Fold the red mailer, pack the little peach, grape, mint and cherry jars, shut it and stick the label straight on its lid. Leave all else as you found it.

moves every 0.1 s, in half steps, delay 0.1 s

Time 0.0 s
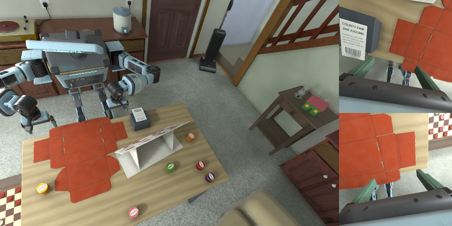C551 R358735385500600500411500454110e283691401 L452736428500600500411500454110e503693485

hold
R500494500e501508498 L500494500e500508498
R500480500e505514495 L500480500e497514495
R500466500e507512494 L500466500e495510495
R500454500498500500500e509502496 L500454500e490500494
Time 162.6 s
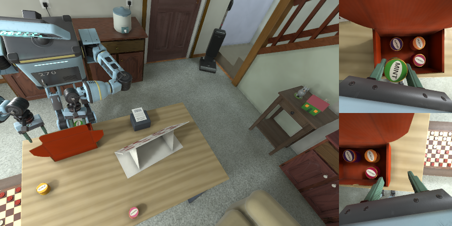C551 R351736369514597480426497433066e267696379 L399739393508594467402501479051e457693458

R405482458507502511500
R412484460506502509500
R444490475503500505500
R481498490
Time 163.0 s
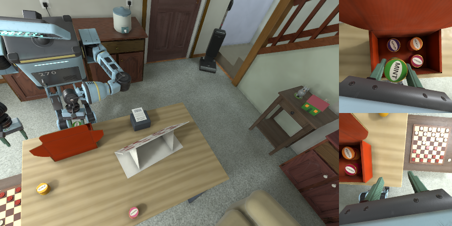C551 R335733361509598484425496434066e256693382 L399739393507594466402500480051e457694458

hold
R502500501
hold
hold
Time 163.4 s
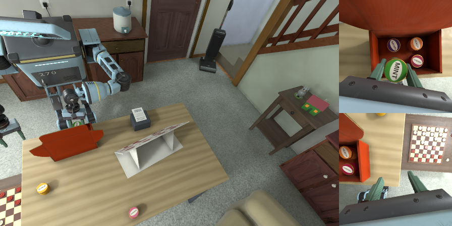C551 R334732361508598484425495433066e254693382 L400739393507594466402500480051e457694458

L500540500
L502582500e498538509
L502596500e496542509
L501582498
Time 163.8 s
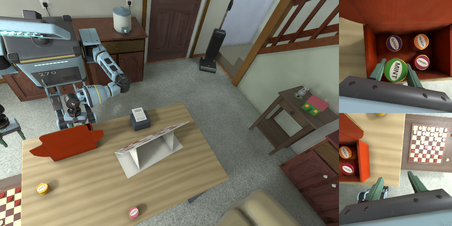C551 R334732361508598484425495434066e254693382 L400751392507594467402500480051e456698459

L498564500
L498542500
L499522502
hold
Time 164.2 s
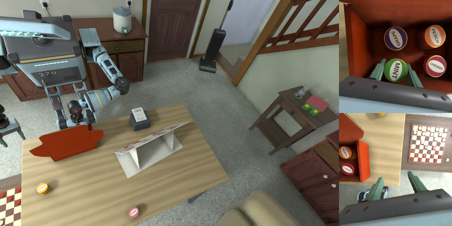C551 R334732361508598484425495434066e255693382 L400763392507594467402500480051e455705460

L500498500
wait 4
L502498500
hold
hold
L500500500
hold
R519486512499492502540 L500500500500500500515
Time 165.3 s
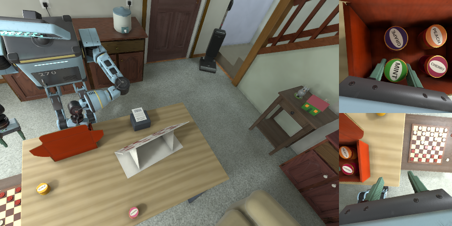C551 R334733361508598484425495434066e255693382 L400763392507594466402500480051e455706460

R556464533497476503540 L500498500
R582448547495464505540e577478470 L500494500
R590444554493462506527e585468470 L500488500
R590444554491462506500e584450475 L500462500
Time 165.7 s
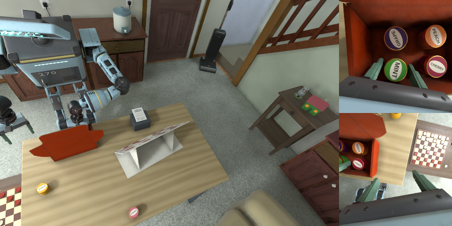C551 R347724369508598483440491421104e269689377 L400763392507594466402500480066e455705460

R588444554493462506500e584436481 L500426500
R587440550493460506500e590432490 L506400500500504500500
R586440546495458505500e590442498 L516398506500510500500
R582430529498452509500e580426507 L532404513500522500500
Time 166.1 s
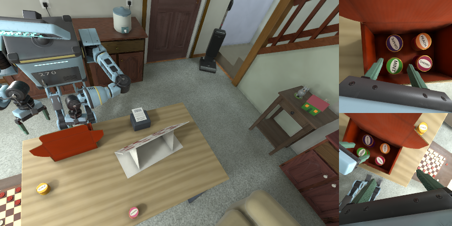C551 R363713379509597480463484409110e284678375 L400749392507594466402500481066e457698459

R569418503503442514500e569422514 L551418522499536502500
R561408481508434515500 L565424527497546503500
R555412466510432516500 L569432530498548500500
R550434446510444514500e557430531 L569432528498548500500
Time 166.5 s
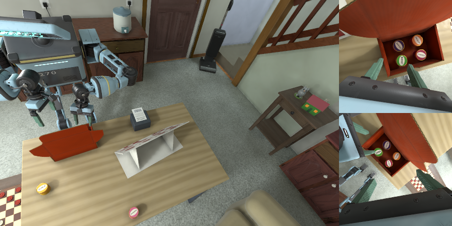C551 R379696382508599485505485401110e301663378 L410730397497593464400499505066e467688470

R547472424509462510500e559446531 L565436529499548502500
R542494413505476505500 L560440524497544503500
R536510421503484503500 L550454510496540501500
R530512431500488502500 L540464496498538500500
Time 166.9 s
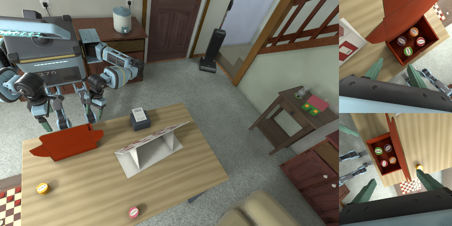C551 R391687366503600494539494408110e318655386 L426714404482592466410498543066e476682486

R526512438500490502500 L534468489498538500500
R515508459500494502500 L529478458498546500500
R504506484 L524488422496554501500
L518496409496554501500e456492416
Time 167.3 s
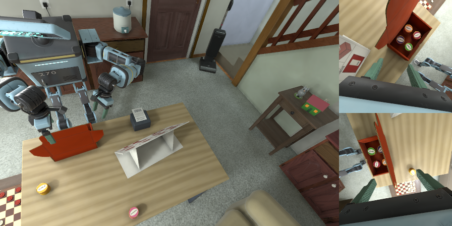C551 R396688356502600496545495411110e328656390 L433708398471591472429499570066e473682480

L513500412498550500500
L510500434498538499500
L504500468498518499500
L502500493498504499500
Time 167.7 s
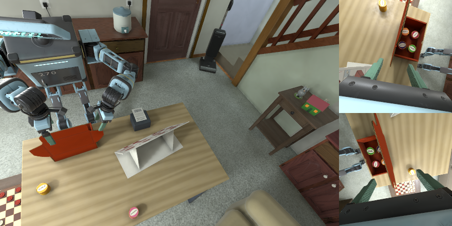C551 R396689355502600495545495411110e327656390 L436707382462591481454499589066e465680466

hold
hold
hold
hold
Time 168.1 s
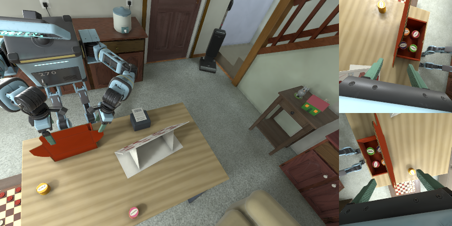C551 R396689355502600495545495411110e327656390 L436707381462591481455500589066e465680466

L500502500
hold
R500500498
hold
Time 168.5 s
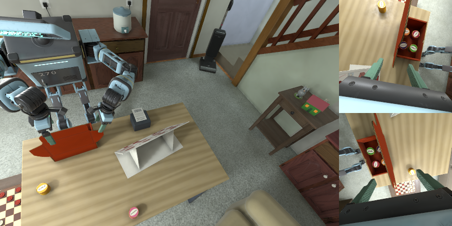C551 R396689355502600495545495411110e327656390 L436707381462591481455500589066e465680466

hold
R504532493 L498500500500500500474
R508562484
R508574482500502500500
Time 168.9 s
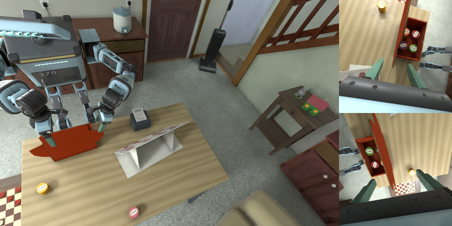C551 R396694354502600495545495411110e328657389 L436707382462591481455500589056e465680466

R506572484e502530491
R504572491
R501570496 L500500500
R500558498
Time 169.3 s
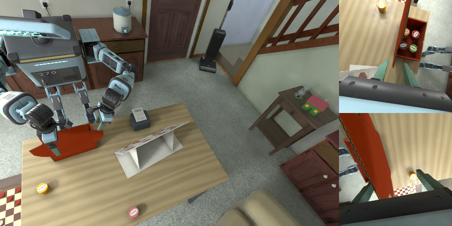C551 R398709351502600495544495410110e328665388 L436707381462591481455500589040e465680466

R499538502
R491522521495500497500
R483514539490500494500
R483518539486500493500
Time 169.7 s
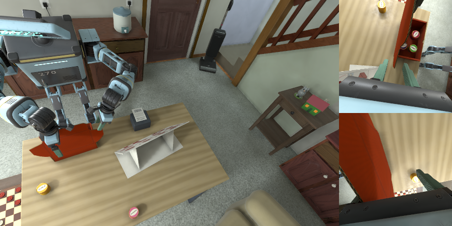C551 R395715355504600492543491410110e320670383 L436707382462591481455500589040e465680466

R485522533484500494500e448498480
R488530528480500493500
R490538525477500491500
R494552516473500490500
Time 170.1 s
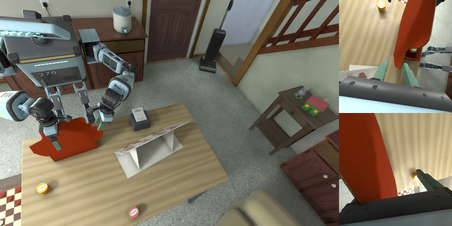C551 R392718362511597479542477412110e309669379 L436707382462591481455500589040e465680465

R501564504470500489500
R508560490466500488500
R512548481464500486500
R514536472461500483500
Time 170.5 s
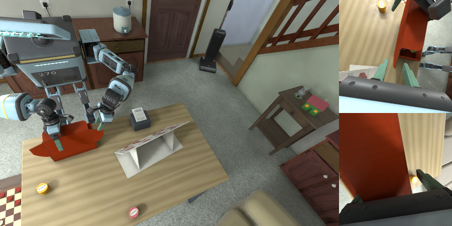C551 R393730361521589458539453420110e304674377 L436707381462591481455500589040e465680465

R516522467461500483500
R503502489489500497500e504496501
R491478521521500511500e500474502
R486450528535502518500
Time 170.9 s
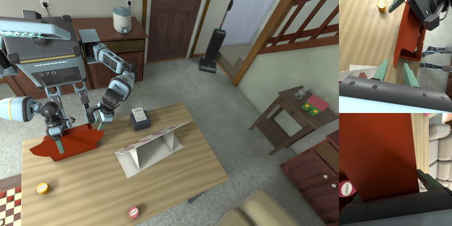C551 R393730360524585452537447424110e304674377 L436707381462591481455500589040e465680465

R485440522540500519500 L500502500
R460452498528500512500 L500510498
R427474471 L498520499500502500500
R409490457502500501500e411494491 L496526499
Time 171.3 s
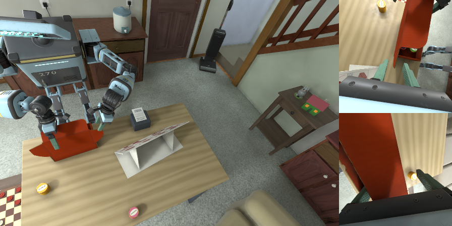C551 R384721359515594469541466415110e298670376 L436710381462591481456500590040e465681465

R411490456506500499500e410498496 L498526499
R435498465518498491500e423514499 L500526500
R461508475533494483500e444524500 L502526501
R479510481540494480500 L502524500
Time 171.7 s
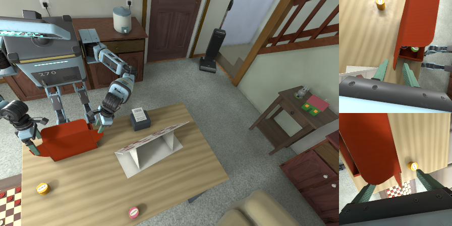C551 R370720351522596483541475412110e282672376 L436715381462591481456500590040e465684466

R486510485542494479500 L500528500
R489510488542494479500 L498526500
R489510488540494480500 L500524500
R492506494525496485500 L500516500
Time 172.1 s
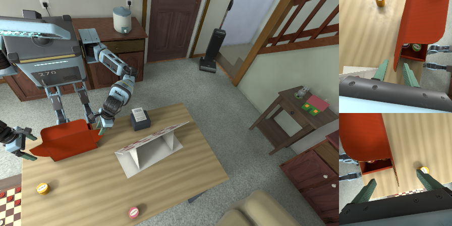C551 R368721348535593511543495410110e279677375 L436720381462591481456500590040e465686467

hold
hold
hold
hold
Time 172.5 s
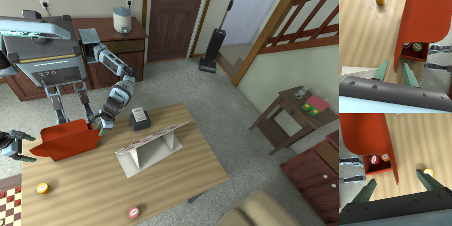C551 R367722348538590518544500410110e278680375 L436721381462591481456500590040e465687467

hold
R500500500500500500460 L500500500500500500460
R500500500500500500460
R500500500500500500460
R500500500500500500460
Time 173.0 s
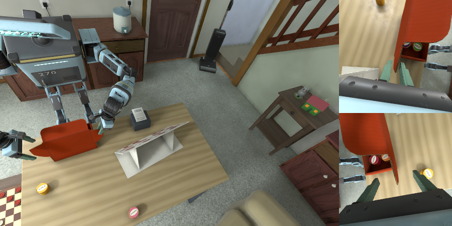C551 R367722348538590518544500410077e278680375 L436721381462591481456500590007e465687467

R500500500500500500460
R500500500500500500460
R502500500500500500460
R502500500500500500466
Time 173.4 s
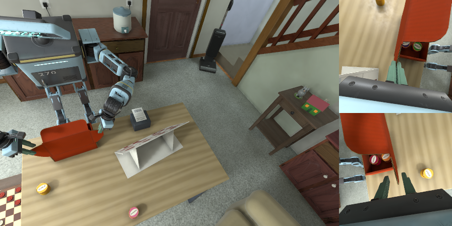C551 R367722348538590518544500410027e278680375 L436721381462591481456500590002e465687467

R500500500
hold
R499500504500508502500 L499500502500492500500
R497500511500526502500 L496500509500474500500
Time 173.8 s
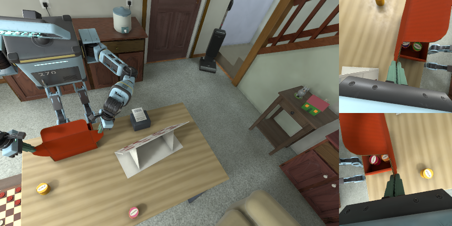C551 R367722348539590518543500410002e279680375 L436721381462591481456500590002e465687467

R496500517500546500500 L489500515500452500500
R496500526498562500500e452486508 L484500518500436500500e529494540
R499500529500572500500e461480508 L480500519500430500500
R503500528500572500500 L477498516500428500500
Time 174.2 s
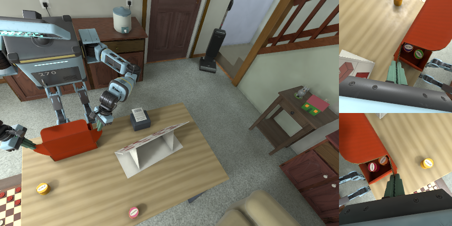C551 R366722353543590499499500400002e269678377 L432721385475590466421501561002e471687476

R507500527500572500500 L474498513502428500500
R511500526500572502500 L473498509502428501500e491512488
R515498525500574502500e531498492 L471498507502426501500
R518500522500576500500e549506490 L469498501500424500500
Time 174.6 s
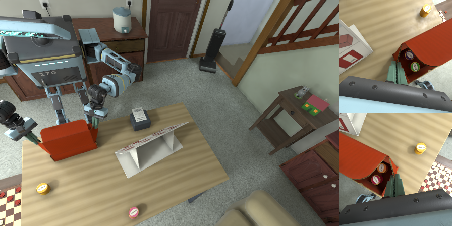C551 R367722358537591480453500412002e269676377 L428721387493591458401500517002e471687476

R522500521500578500500 L468500498500424500500
R525498516500574500500 L471498493500426500500
R524502513500568498500 L473500492500432500500
R508510523481546490500 L475510508480454493500
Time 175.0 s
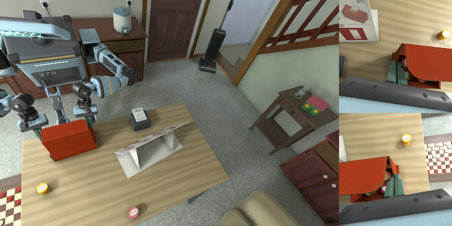C551 R372722363520591463412500452002e281676375 L421722387517590461408500461002e465687466

R489524540456520480500e500512500 L475524533456480482500
R480536550446504474500 L475534549447496476500
R479542547447498476500 L479542549449502476500
R481548538448496480500 L483548539451504475500e502548516
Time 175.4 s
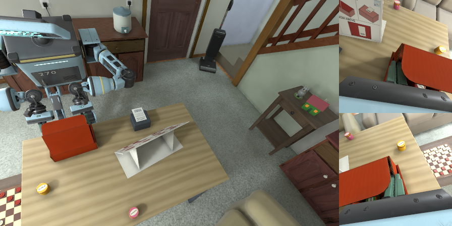C551 R369728371527571435407504465002e284679375 L416727394535570438414497448002e463692465

R485554531448494482500 L487552532452506475500e497550513
R486554526451492485500 L489554530457508476500e493554512
R492536516471494491500 L492536518473506484500
R498514507491498498500 L496514507
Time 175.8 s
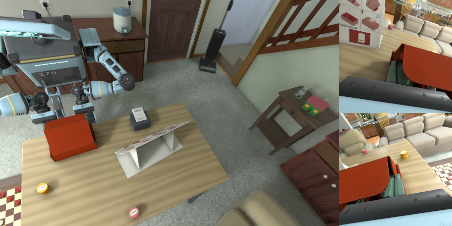C551 R365739378540535415409503458002e288694376 L413738401543535417412497453002e462705469

hold
hold
R502502500500500502518
hold
